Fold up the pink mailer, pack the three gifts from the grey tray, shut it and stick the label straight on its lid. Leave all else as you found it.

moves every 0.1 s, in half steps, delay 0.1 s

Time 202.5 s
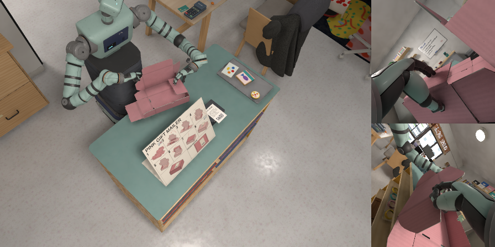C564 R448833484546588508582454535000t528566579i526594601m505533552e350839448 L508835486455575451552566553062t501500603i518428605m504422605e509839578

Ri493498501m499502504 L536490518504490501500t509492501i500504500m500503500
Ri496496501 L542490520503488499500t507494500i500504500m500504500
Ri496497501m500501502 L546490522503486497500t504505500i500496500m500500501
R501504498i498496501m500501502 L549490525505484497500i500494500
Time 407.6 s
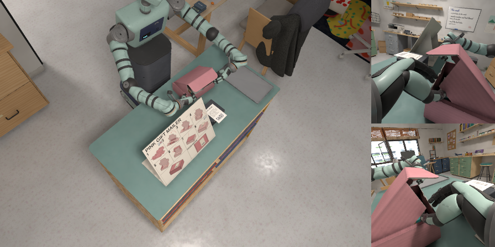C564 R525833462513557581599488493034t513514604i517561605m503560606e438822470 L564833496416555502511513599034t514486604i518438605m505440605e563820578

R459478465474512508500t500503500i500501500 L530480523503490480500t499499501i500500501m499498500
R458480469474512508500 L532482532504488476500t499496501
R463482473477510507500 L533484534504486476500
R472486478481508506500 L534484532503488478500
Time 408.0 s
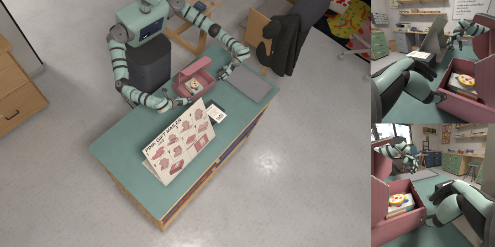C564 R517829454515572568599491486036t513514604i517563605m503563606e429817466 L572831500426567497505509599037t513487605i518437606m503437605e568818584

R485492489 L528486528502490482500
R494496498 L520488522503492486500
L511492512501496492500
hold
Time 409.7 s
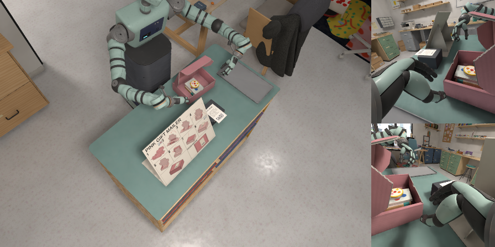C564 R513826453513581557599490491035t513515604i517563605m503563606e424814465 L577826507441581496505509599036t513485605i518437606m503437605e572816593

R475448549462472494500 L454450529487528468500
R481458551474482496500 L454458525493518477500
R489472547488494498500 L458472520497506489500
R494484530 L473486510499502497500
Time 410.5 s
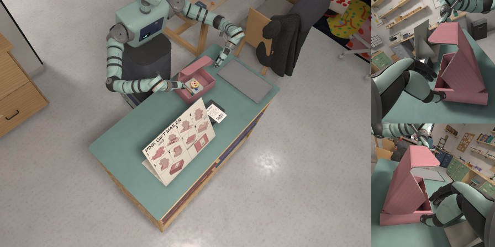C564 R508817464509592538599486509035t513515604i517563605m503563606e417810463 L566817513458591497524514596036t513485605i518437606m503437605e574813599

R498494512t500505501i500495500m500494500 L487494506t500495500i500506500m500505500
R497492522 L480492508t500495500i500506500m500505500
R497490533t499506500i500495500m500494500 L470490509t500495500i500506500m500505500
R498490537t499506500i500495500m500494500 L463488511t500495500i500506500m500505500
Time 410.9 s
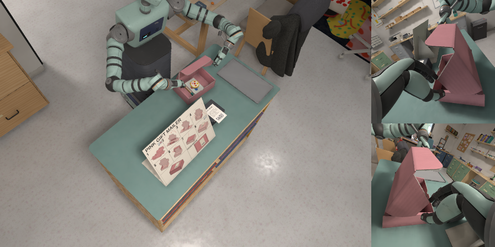C564 R508816468509592538599486509026t513519605i517559605m503558606e417810463 L563816514458591497524514596026t513481605i518443606m503442605e574813600

R499490534t500506500i500495500m500494500 L465490511499500502500t500495500i500506500m500505500
R499492527t500505500i500495500m500494500 L474492508t500495500i500507500m500506500
R499494515t500506500i500495500m500494500 L488494504t500495500i500507500m500506500
Rt500506500i500495500m500494500 Lt500495500i500507500m500506500
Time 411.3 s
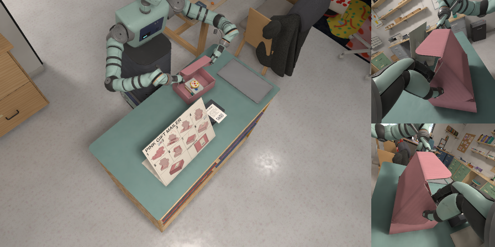C564 R508815474509592538599486509013t513526605i517552605m504550606e416809463 L557815515458591497524514596013t513475605i518451606m503448606e575814602

Rt500506500i500495500m500494500 L497498501t500495500i500507500m500506500
Rt500506499i500495500m500494499 Lt500494500m500506500
Rt500507499i500494500 Lt500496500m500505500
Rt500502499m500499499 Lt501489496i499508497m500502498
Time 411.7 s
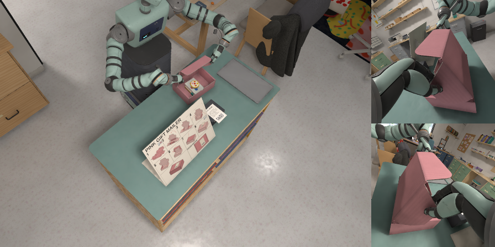C564 R508814474509592538599486509001t513532605i517547606m503544606e416809463 L556815515458591497524514596002t513471605i518456606m503456606e575814602

Rt501511496i500494497m500496498 Lt502479491i498514494m500504496
R499496504502500501500t502521491i499488494m501493496 Lt503472486i498519490m501506495
R500496506504500499500t503528486i499484491m501490495 L496494501501500504500i497518491
R504494508508500501500t503526487 L492492499502500507500t503474487m500504498
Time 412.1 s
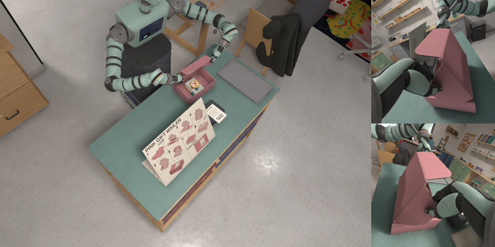C564 R508814474509592539599486509000t513534604i517545605m504544605e416809463 L556814515457590498524514596000t513469604i518458605m504458603e575813602

R505492510512500502500 L488492498501500511500
R506494513516500501500 L486492497501498515500t504476488m500506497
R510494514521502501500m499489494 L487494496504498518500
R513496513523502501500 L485494493504500520500i498516492m501508495
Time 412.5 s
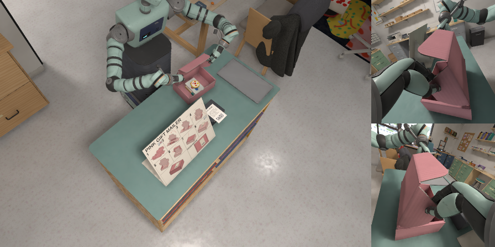C564 R510813476508587549599486508000t512534604i517544605m505544606e417810463 L554814514449586499522514597000t511468604i518459605m504456604e575814601

R511498512523502501500 L486496491504500520500
R511498510521502501500 L487498489504498520500t508476489i498514493m499510495
R513498513517502499500t507525487i500487493m499486492 L487498489501498515500
R513498513511502499500 L486498491501498511500t512476489m499511494
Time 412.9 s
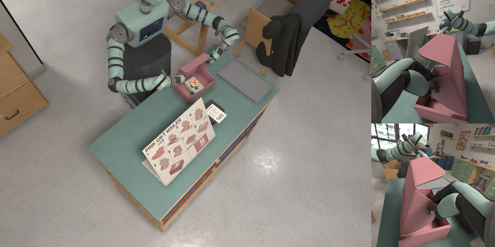C564 R512813479508578562599487504000t509535604i517543604m505546607e420812464 L551813512438578502520513597000t507468603i517461604m504455605e574815598

R511498512504500499500t510525488i500488494m499484491 L485498493
R509498511 L487498494t514475488i498512494
Rt514525488
Rt516526487i500491496m500483490 Lt517474488i499509495
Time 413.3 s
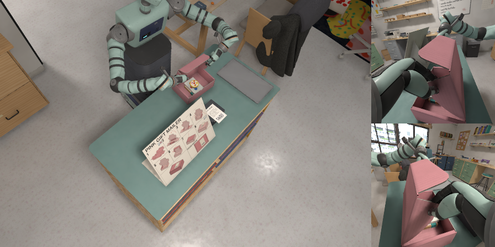C564 R514813481507576564599487504000t505535603i516541603m504547607e422813464 L549813510435576502519513597000t505469603i518463604m501455605e573816597

hold
hold
Rt518526487 Lt518473488i500508497m503512493
R501496504
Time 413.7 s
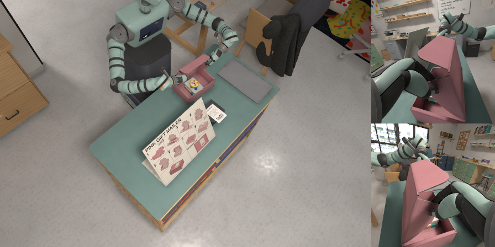C564 R514814480507576564599487504000t504534603i515541603m503547607e422813464 L549813510435576502519513597000t505469603i516462603m501455605e573816597

R505504497507502498500t519527486i502491496 L500504494500498506500t519474487i500510495m502513492
R513518487517502499500 L509516486501496517500t518474488i497514493m499514491
R518528479523500499500 L518528479503496524500
R522534473527500501500t519527486i499492496m501484490 L522536473503498528500t520473487i499511495
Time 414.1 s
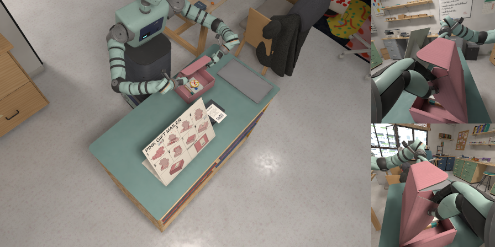C564 R516816478507571570599487503000t506534603i518541603m503547607e424815465 L551816508430571503517513598000t505469603i517461604m503455605e572817595

R521540475528502499500 L521540475503498528500
R520542479526504498500t518527486i499490496m501482489 L518544479504498527500i499514493m501513491
R516546482524504497500 L515548482503496524500i497516492
R513548485520504498500t517527486i499487494e534540524 L511550485499496521500
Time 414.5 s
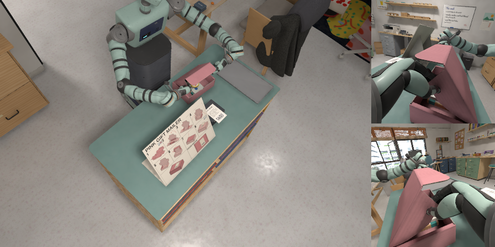C564 R520824473506555583599487501000t509534604i518545605m504547607e430820467 L556824503417555506515513598002t509470604i518457606m504454606e569821589

R511546491515504499500i498485493m501484490e528538524 L508548490499494516500
R509542497507506498500m501483489 L503542492t515472487m500515490
R503518503 L496516499
R496480511497504497500m502485490 L490480505497496497500
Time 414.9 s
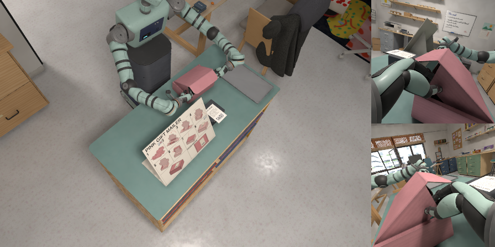C564 R522834470506547588599487500001t514532605i519546605m503547607e436826471 L558833501412547506513513598004t513471605i518456606m504454606e565825585

R493458515492502497500 L486460510496496492500
R492452516486502497500m501482488 L485456512496496486500
R493464515486504497500 L489466509497496489500t515471486i498516493m501514490
R497480509 L492482504497496495500
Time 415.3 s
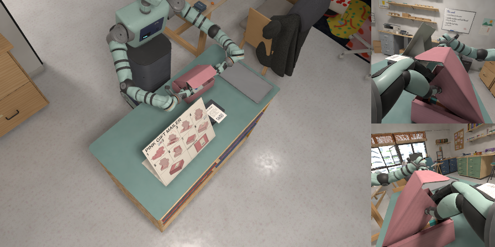C564 R521826472506553585599486502001t512533604i520544604m504547607e434824469 L557826503416553505515513598002t510472605i518458605m503455605e567823588

hold
hold
L496498501
Rt508515495i498494498m500490495 Lt509484495i499508497m499508495
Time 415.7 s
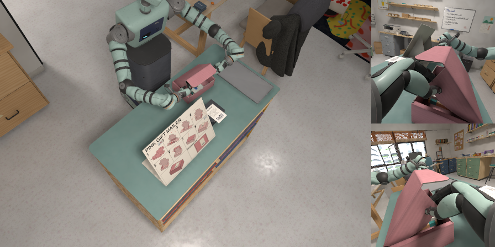C564 R520825472507554584599486501000t512532604i520544604m503547607e432823469 L556825503416555505515514598003t510472605i518457606m505455605e568822588

Rt500501500i500499500m500499500 Lt501500500i500501500m500501500
Rt500499500i500501500m500501500 Lt500501500i500499500m500499500
Rt501499500i500501500m501502500 Lt501501500i500498500m501498500
Rt502499499i500502499m500502499 Lt501501500i500498500m501498500
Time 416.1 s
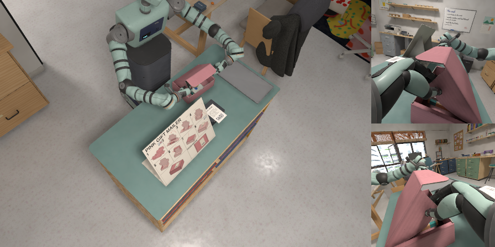C564 R521825472507554584599486501004t510530605i520545605m503549608e432823469 L556825503416554504514514598007t509474605i519456606m504454606e568823589

Rt502498499i501503499m500502499 Lt501502500i500497500m501497500
Rt503492499i500509500m500509498 Lt503507500i500488500m500491500
Rt503486500i500514501m500513498 Lt504512499i499484499m499487499
Rt503483500i498514501m500512499 Lt504514499i499485500m499487500
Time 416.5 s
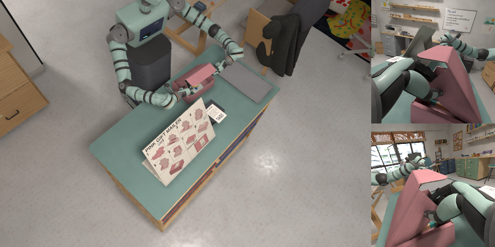C564 R521825472508554584599486500015t512525604i520552604m503555606e432824469 L556825503416554504513514598019t510479605i519449606m505447606e568823589

Rt502486500m500506500 Lt503511499m499492500
Rt501493499i498504500 Lt502507499i500496500
Rt499501500 Lt502503500
Rt499505501 Lt500498501
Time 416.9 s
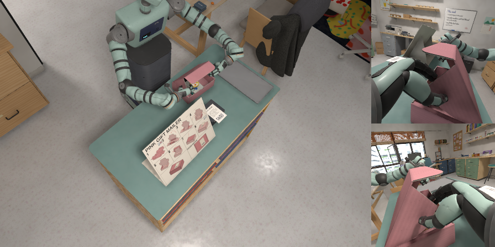C564 R521825473508554584599486500040t514510604i518563605m503563605e432824469 L556825503416554504513514598043t514492603i518437606m504437605e568823589

Lt499493501
R501494496 L503494497t498493501
R511490487 L511490487t498493500
R514486477497502501500 L518486483501500498500t499494500
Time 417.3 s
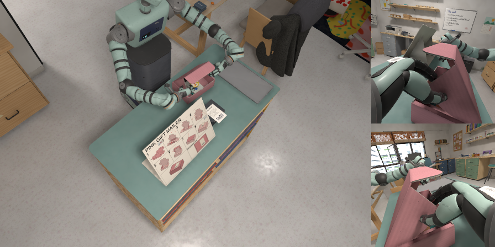C564 R521825472508554584599486500036t513514605i518563605m503563605e432823469 L557825502416554504513514598039t513488605i518437605m504437605e568823588

R507482473495504503500 L527482490502496494500t500494500
R491480470488508504500t500502499 L532482504503492486500
R470480469479512506500 L536480525503486480500t500499500
R458478467474514508500 L538476538504482474500t500501500
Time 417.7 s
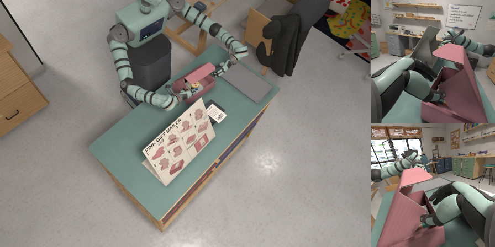C564 R522822465510560580599488496035t513516604i518563605m503563605e435818468 L564822501420560501510512599033t513483605i518437605m504437605e568817585

R454476466474516508500t500499500 L539478542505482472500t500502500
R458480467477514507500 L536482537504486476500
R466486474481512506500 L530486529502488482500
R478490484488508504500 L520490517502492488500
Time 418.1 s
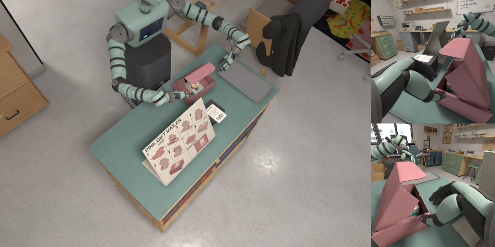C564 R513818457514574566599492487035t513515604i518563605m503563605e425814464 L572818509433574494500508600035t512484605i518437605m504437605e573814596

L508494509
L501496504501500498500
hold
hold
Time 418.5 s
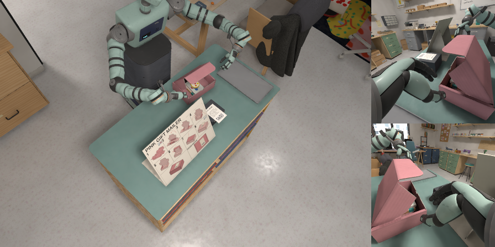C564 R511818455515576563599493485035t513515604i518563605m503563605e422812464 L575818510436576493498507600035t512484605i518437605m504437605e574812599

R495484509494506498500t500494500i500506500m500506500 L499494508504494493500t500505500i500495500m500495500
R491468514489514494500t500489500i500512500m500511500 L503492518511490485500t500509500i500491500m500491500
R485454520485522493500t500488500i500512500m500512500 L504488527518486479500
R483444526484528492500 L505486529521484475500i500496500
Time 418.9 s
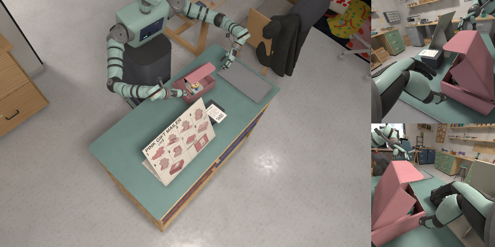C564 R511814456521579557597490478050t513508604i518571605m503571606e418812463 L576818513442581495493501600047t512490605i518430606m504430605e575810601

R484440530482530490500 L507488530522484473500
R487442532482530490500 L509490528522484473500
R501454536482530492500 L509490528522482473500
R519468544481530494500 L508488528519484475500
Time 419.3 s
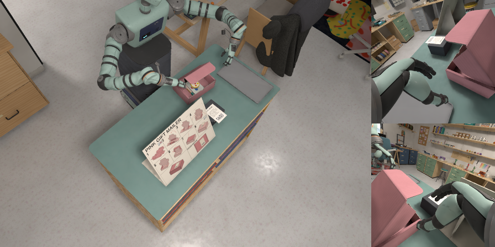C564 R508802462538584539589479459061t513502604i518576605m503576606e407806463 L578816519460591503479487597052t512493605i518428605m504428605e577802607

R539480555481530494500 L506490525518486479500
R555492563480530496500e561492495 L506492519515488482500
R564498568480530496500 L503494511508494490500
R566500568480532496500
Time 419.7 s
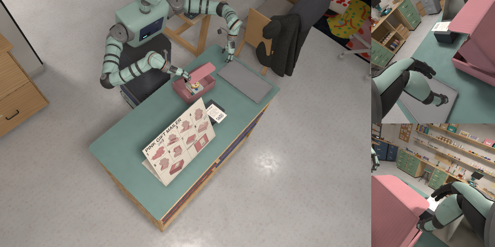C564 R518800474547587516576469444061t513502604i518576605m503577606e412801462 L580815524473596511467480592052t512493605i518428605m504428605e578795609

R566500568480532496500
R564502566480530496500 L497496501
R550508553484522497500
R530514535491516497500
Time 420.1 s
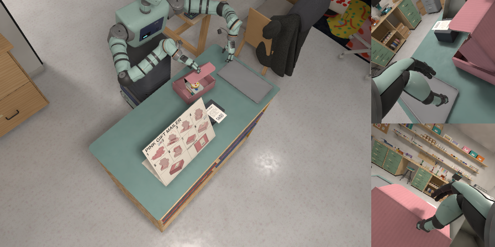C564 R533801487551586492561457433061t513502604i518576605m503577606e435798465 L580815524473596512467480592052t512493605i518428605m504428605e578795609

R511510516
R501502504
R496498501500500500500
hold
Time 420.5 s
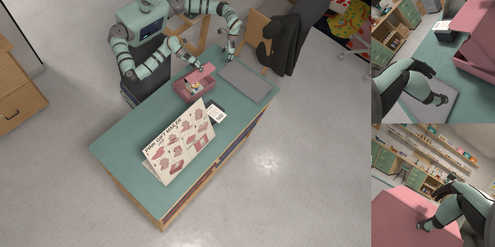C564 R536803490551585487557455432061t513502604i518576605m503577606e444799467 L580815524473596512467480592052t512493605i518428605m504428605e578795609

hold
R497514501
R496530499503500503500
R497536495516500514500
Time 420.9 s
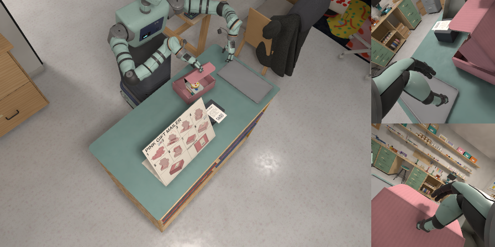C564 R536805490551585487557455432061t513502604i518576605m503577606e444800467 L580815524473596512467480592052t512493605i518428605m504428605e578795609

R503538492530500523500
R508540490535500527500
R509540486535500528500
R508542488533500528500m500499500
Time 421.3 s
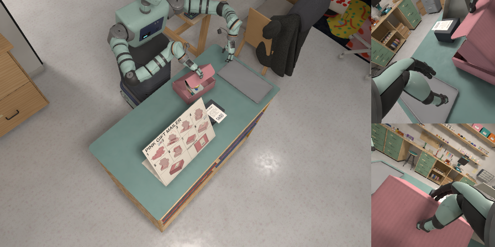C564 R537815489535593506563482425062t513502604i518576605m503578605e444802468 L580815524473596512467480592052t512493605i518428605m504428605e578795609

R506542489530500525500m500498500
R505538491527500522500
R504534493525500519500m500497500
R505532491523500518500
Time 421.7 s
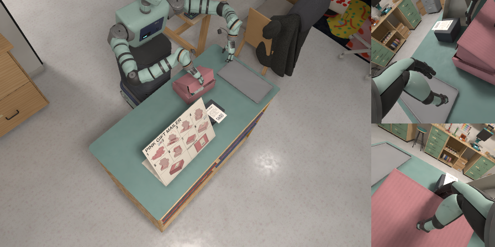C564 R538824487517595527564510424063t513502604i518577605m504578605e447803469 L580815524473596512467480592052t512493605i518428605m504428605e578795609

R506528489521500518500m500497500
R506524489516500514500m500497500
R505520491511500510500m500497500
R502512494506500506500
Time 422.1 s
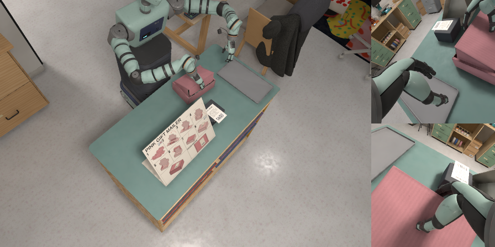C564 R540831485506591541561529427063t513501604i518577605m504577605e451804471 L580815524473596512467480592052t512493605i518428605m504428605e578795609

Rt499503501
hold
hold
R495492503480502483500t499504500
R492488504462502468500t499502500i500498500
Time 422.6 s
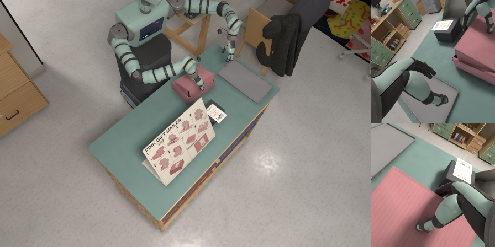C564 R540832485504590543561532428064t513500605i518577605m504577605e452804472 L580815524473596512467480592052t512493605i518428605m504428605e578795610

R491490508454500461500t500506501i500495501
R490494511452500461500t500508501m500498500
R486502516462500468500t499501500i500502500m500502500
R482512521477498480500
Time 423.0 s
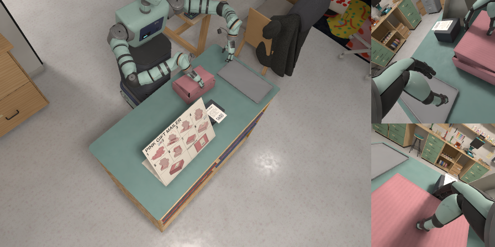C564 R540830485528595513564492423059t514503605i518574606m504575605e445809469 L580815524473596512467480592052t512493605i518428605m504428605e578795609

R482520521499500497500t498498499
R486522516518500515500t498497499
R494524506525500521500t498496499
R498520499523500520500
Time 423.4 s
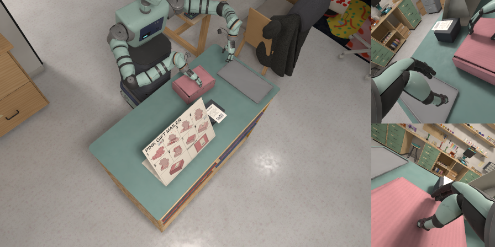C564 R537834489531594512564489424059t513505605i518576605m504577605e442812469 L580815524473596512467480592052t512493605i518428605m504428605e578795609

R498510499515500511500t498496500
R497504501t499498500
Rt501500500m499498501
Rt501501500
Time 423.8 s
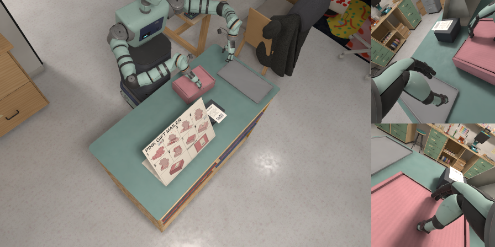C564 R536836489522595522564503423064t512501604i518576605m504578604e444811469 L580815524473596512467480592052t512493605i518428605m504428605e578795609

R497500501t501504500i500497500m499496501 L499496502501498498500
R496480501502498501500t500509500i500492500m499491501 L502484520503494499500
R491458501500494500500t500513500i500488500m499488501 L505470542503488497500
R471448499490474499500t500513500i500488500m500488500 L509456568504478495500
